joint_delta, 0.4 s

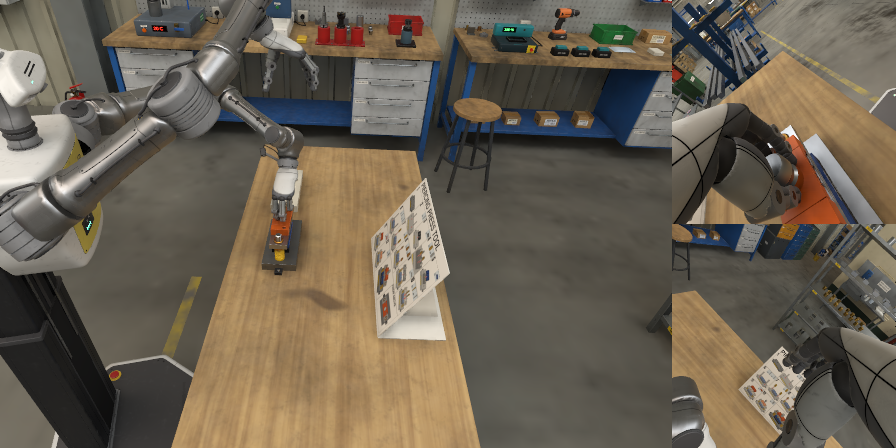R joints 121 22 -68 50 -99 92 -127, 659 130 573, 0 0 -100, 100 0 0, 104, tips 9 -10 133, 25 112 135, 7 113 135, -11 113 131. L joints 80 54 -84 92 127 -58 -68, 623 146 143, 0 -1 -100, 30 95 -1, 22, tips 16 -32 134, 27 -70 135, 6 -71 135, -11 -45 61. Torso joints 830. Base. Camera 495 -1002 1031, 20 75 -63, 97 -24 3

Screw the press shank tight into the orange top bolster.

R499501500504500500503500t500500500 L499458520438519389366485t504462483i496522492m500519492r500498499 T501 B500500500
